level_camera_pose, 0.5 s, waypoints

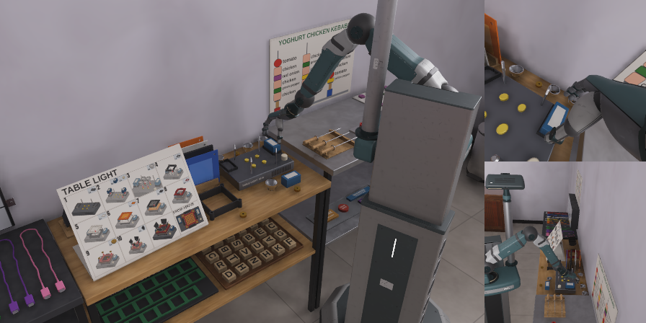R 95 920 1619, -23 96 -15, -54 0 84, 84, tips 15 -3 125, 21 96 126, 4 97 125. Base. Camera 1033, -2 54 84, 100 3 0
R524730655477596485446500584084t500500500i500500500m500500500 B500500500

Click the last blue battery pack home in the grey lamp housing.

R544707677473595488468502595088t500498500i500502500m500502500
